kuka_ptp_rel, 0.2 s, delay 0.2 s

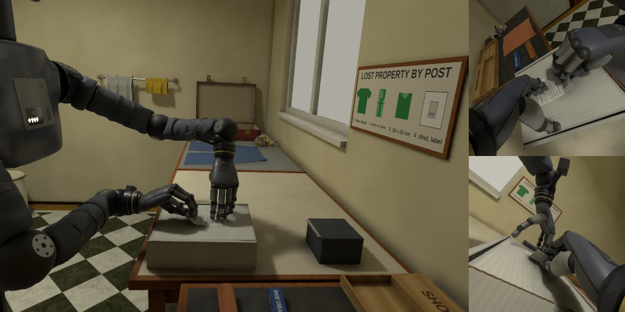R joints 33 17 -89 104 -59 -88 93, 491 20 98, 82 0 -57, 57 -1 82, 0, tips 15 42 123, 21 52 125, 3 53 125, -12 53 120, -28 50 110. L joints 61 23 -62 77 81 -80 -38, 550 63 101, -12 16 -98, -10 98 17, 78, tips 15 0 124, 21 -94 126, 4 -93 125, -12 -94 121, -27 -93 108. Torso joints 680. Base. Camera 556 -754 442, 5 97 -23, 100 -4 5

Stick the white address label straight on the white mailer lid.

R: PTP_REL {A1 0.14, A2 0.10, A3 0.77, A4 1.10, A5 1.84, A6 0.15, A7 -1.40}
R: SET_thumb({thumb_x 0.4, thumb_y -9.7, thumb_z 3.1})
R: SET_index({index_x 1.0, index_y 8.3, index_z 3.4})
R: SET_middle({middle_x -0.4, middle_y 5.2, middle_z 2.3})
R: SET_ring({ring_x 0.0, ring_y 1.0, ring_z 0.0})
R: SET_little({little_x 0.0, little_y 1.0, little_z 0.0})
L: GRIP(79.3)
